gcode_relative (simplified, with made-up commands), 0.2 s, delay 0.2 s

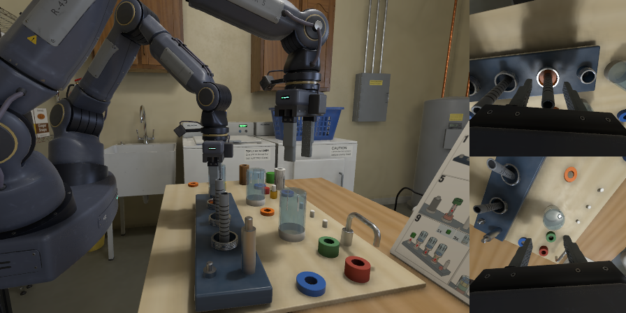R 571 -213 202, 0 0 -100, 86 51 0, 57. L 434 -46 96, 0 0 -100, 32 95 0, 57. Base. Camera 315 -646 280, 27 95 -17, 96 -27 0

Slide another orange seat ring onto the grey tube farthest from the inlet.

T1 G91 G1 X0.0 Y24.6 Z-16.3 A0.1 B0.0 C0.5 S57.3
T2 G91 G1 X-3.7 Y40.6 Z25.0
